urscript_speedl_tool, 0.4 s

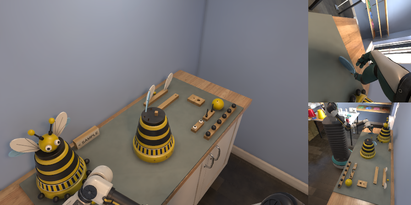R -315 853 374, -48 85 21, -44 -3 -90, 22, tips 15 29 124, 24 65 125, 6 65 125, -10 40 66, -21 39 60. Base. Camera 928, -1 63 77, 100 1 0

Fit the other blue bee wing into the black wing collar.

speedl(in_tool([0.012, 0.010, 0.053, 0.05, 0.02, 0.00]), a=5)
rq_move(197)
set_thumb([0.000, 0.000, 0.000])
set_index([0.000, 0.000, 0.000])
set_middle([0.000, 0.000, 0.000])
set_ring([0.000, 0.000, 0.000])
set_little([0.000, 0.000, 0.000])
set_base([0.000, 0.000, 0.000])
